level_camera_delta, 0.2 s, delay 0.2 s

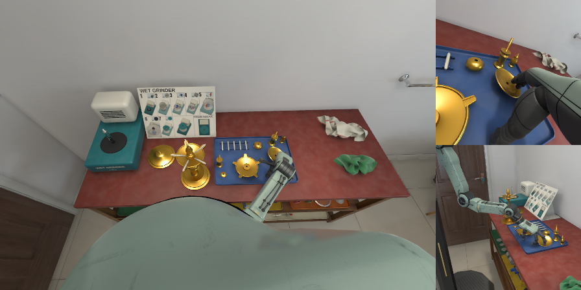R 302 916 459, -10 99 9, 60 -1 80, 115, tips 21 -6 148, 29 144 141, 5 143 147, -16 66 145. Base. Head -23 57. Camera 939, 0 84 55, 100 0 0

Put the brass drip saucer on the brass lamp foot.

R499496499499500501500t500500500i500500500m501494502r500501500 B500500500
